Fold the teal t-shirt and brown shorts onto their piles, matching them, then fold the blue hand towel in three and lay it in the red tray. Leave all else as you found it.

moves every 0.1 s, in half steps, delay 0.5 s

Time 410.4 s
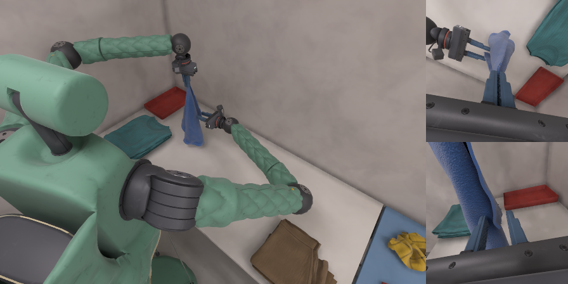C547 R478718510421517559560500580032e578701364 L465665503505600505410502543002e336618489

hold
hold
hold
hold
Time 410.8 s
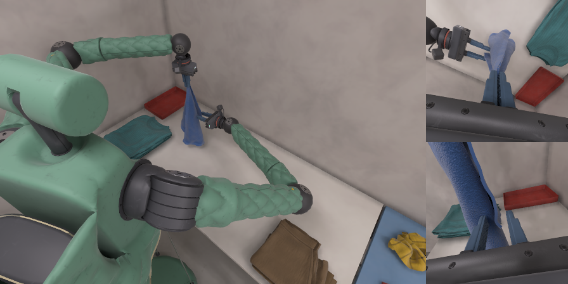C547 R478718510421517559560500580032e578701364 L465665503505600505410502543002e336618489

hold
hold
hold
hold
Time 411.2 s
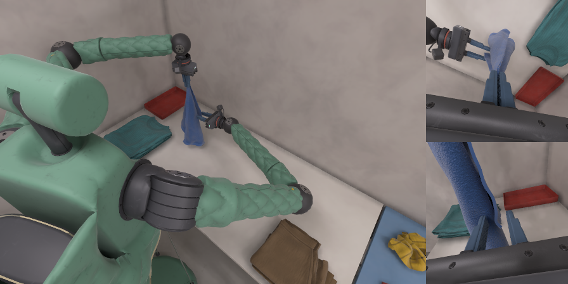C547 R478718510421517559560500580032e578701364 L465665503505600505410502543002e336618489

hold
hold
R496496499501500499495
R497496500
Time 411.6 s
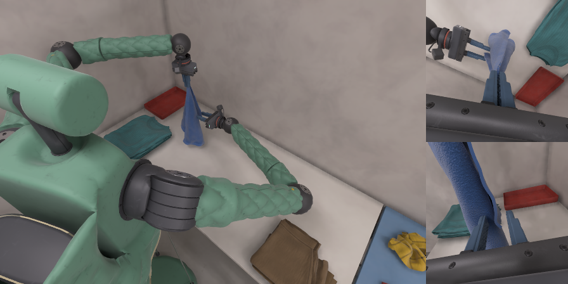C547 R478718510421517559560500580032e578701364 L465665503505600505410502543002e336618489

hold
R497498500
R496498499500500500494
hold
R499496499500500500494
R499496501e493500516
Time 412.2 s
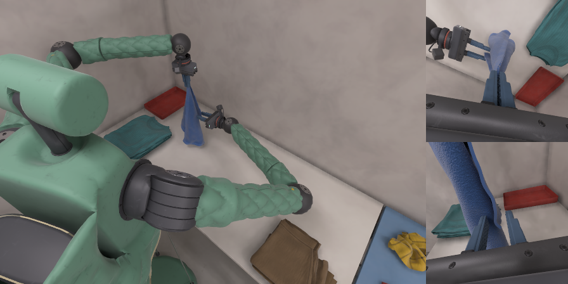C547 R478718510421517559560500580027e578701364 L465665503505600505410502543002e336618489

Re493500516
hold
R496498499499500499495
hold
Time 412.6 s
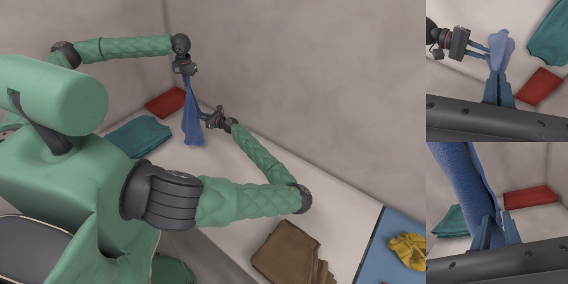C547 R477718510421517559560500580021e578701364 L465665503505600505410502543002e336618489

R497496500500500500495
R497496500500500500495
R497496500
R499496501
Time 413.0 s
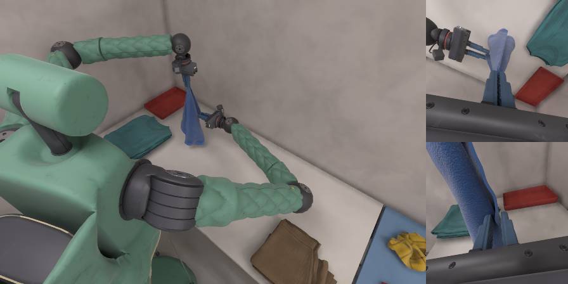C547 R478718511421517559560500580015e578700365 L465665503505600505410502543002e336618489

R497496500
hold
hold
hold
